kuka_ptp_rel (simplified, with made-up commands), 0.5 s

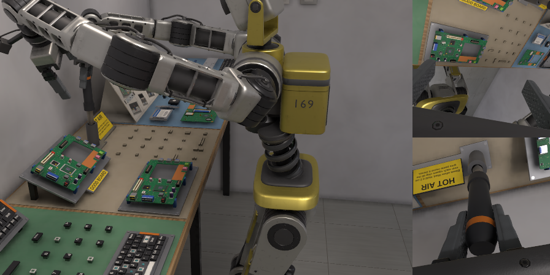R joints 92 28 -78 53 -101 90 24, 631 -240 1081, 21 0 -98, -1 100 0, 29. L joints 126 43 -109 74 -36 91 -139, 475 180 1243, -9 -54 -83, 16 -83 53, 110. Torso joints 461. Base. Camera -37 1197 1569, 17 -90 -41, -98 -18 -2

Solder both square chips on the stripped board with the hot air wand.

R: PTP_REL {A1 2.70, A2 2.29, A3 1.26, A4 11.54, A5 1.68, A6 5.39, A7 9.01}
R: GRIP(0.0)
L: PTP_REL {A1 0.03, A2 0.03, A3 0.01, A4 0.06, A5 0.00, A6 -0.01, A7 0.03}
